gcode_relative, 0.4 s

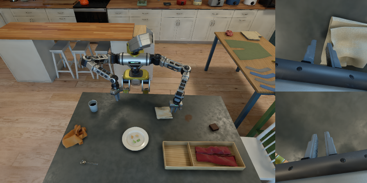R 406 -138 141, 18 11 -98, 85 -51 10, 17. L 438 382 32, 1 -9 -100, 6 -99 9, 24. Base. Camera 1451 108 1210, -73 -4 -68, -5 100 -1

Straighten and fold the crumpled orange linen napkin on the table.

T2 G91 G1 X-1.7 Y7.4 Z18.5
